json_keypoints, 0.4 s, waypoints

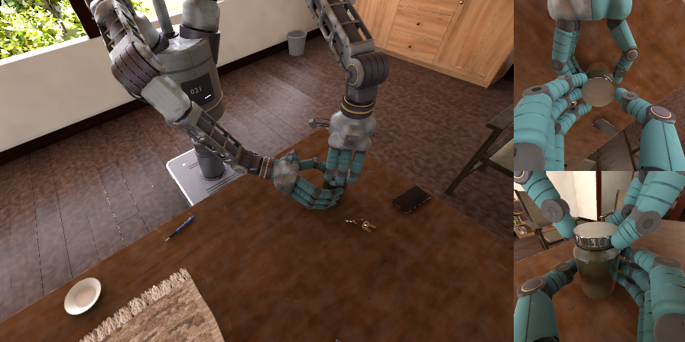R 904 149 70, 73 64 -21, 66 -75 -1, 81, tips 0 -59 231, 37 48 234, 0 50 234, -37 49 234. L 909 162 161, -1 -1 -100, -62 79 0, 69, tips 0 47 232, 37 -38 233, 0 -50 234, -37 -31 231. Camera 1240 -370 812, -58 34 -74, 58 81 -8
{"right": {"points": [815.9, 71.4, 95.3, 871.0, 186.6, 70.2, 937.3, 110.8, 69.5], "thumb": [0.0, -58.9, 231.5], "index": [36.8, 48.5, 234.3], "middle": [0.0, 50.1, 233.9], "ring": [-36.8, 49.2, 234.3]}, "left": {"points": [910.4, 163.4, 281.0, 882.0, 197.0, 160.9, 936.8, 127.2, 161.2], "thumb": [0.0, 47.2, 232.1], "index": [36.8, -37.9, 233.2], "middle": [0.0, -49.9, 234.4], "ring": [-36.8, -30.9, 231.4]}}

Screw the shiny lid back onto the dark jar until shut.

{"right": {"points": [815.2, 72.0, 94.0, 875.4, 181.8, 70.2, 932.1, 116.9, 69.7], "thumb": [0.0, -32.8, 225.9], "index": [36.9, 31.4, 230.5], "middle": [0.0, 38.0, 232.0], "ring": [-36.9, 32.9, 231.3]}, "left": {"points": [909.3, 162.4, 278.9, 885.3, 190.3, 158.7, 931.4, 131.2, 159.1], "thumb": [0.0, 25.3, 227.0], "index": [36.9, -27.6, 230.3], "middle": [0.0, -26.2, 229.4], "ring": [-36.9, -31.2, 231.6]}}
